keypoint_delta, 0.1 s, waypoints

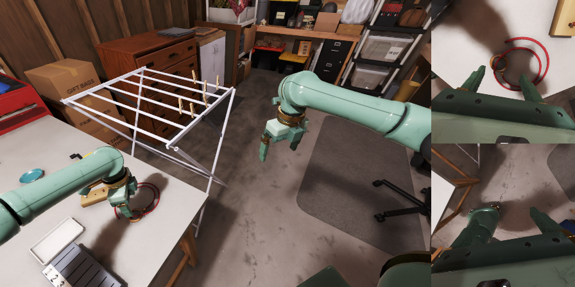R 199 403 409, 0 100 0, 92 0 40, 110. L -293 566 326, -1 100 -1, -25 1 97, 74. Base. Camera 640, 0 67 74, 100 0 0

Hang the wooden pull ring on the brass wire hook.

R500500500 L499515500491500500509501505 B500500500
